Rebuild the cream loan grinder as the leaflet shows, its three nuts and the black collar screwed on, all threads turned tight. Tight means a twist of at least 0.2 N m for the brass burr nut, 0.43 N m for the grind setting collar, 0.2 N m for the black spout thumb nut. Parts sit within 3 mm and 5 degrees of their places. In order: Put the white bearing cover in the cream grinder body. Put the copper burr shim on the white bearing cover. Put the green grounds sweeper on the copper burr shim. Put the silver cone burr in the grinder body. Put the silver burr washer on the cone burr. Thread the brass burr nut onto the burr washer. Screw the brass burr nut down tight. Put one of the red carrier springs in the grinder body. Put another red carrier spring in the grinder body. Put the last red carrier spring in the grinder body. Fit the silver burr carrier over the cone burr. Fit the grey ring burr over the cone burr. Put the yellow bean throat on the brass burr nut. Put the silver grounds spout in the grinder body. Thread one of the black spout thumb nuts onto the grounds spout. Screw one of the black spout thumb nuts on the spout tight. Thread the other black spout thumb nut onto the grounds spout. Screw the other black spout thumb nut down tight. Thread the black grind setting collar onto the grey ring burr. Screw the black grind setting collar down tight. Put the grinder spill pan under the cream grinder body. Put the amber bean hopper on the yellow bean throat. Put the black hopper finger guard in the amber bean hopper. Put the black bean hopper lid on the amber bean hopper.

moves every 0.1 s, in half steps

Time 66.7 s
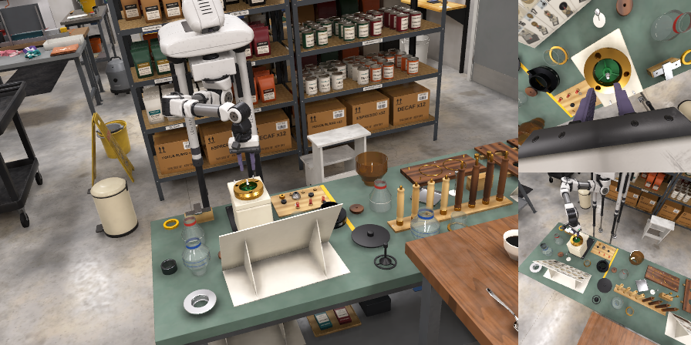C530 R466709637500600500400500504041e394658692

R556538560501496502500
R562558565e517512488
R565566568500496500500e521512487
R563566570e523522485
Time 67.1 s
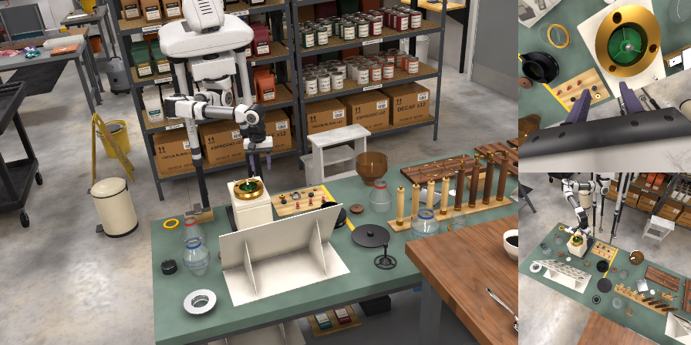C530 R478720651499600500400499501052e397660690

R563566570502496499500e528524483
R563566569502496499500e534524481
R563564569500496500500e542524481
R563564569500496500500
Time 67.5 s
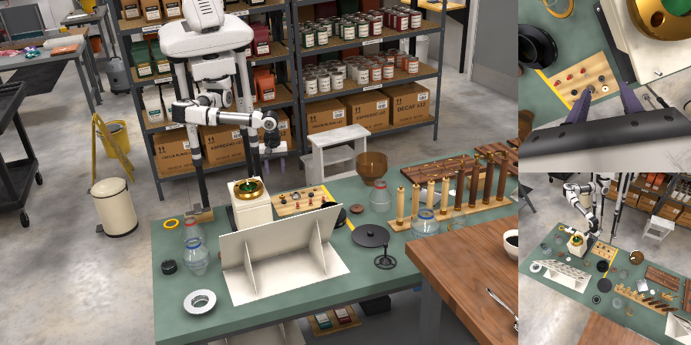C530 R492734665499600500400499499052e405665686

R562564567
R562566567499496498500
R555570563
R547572552
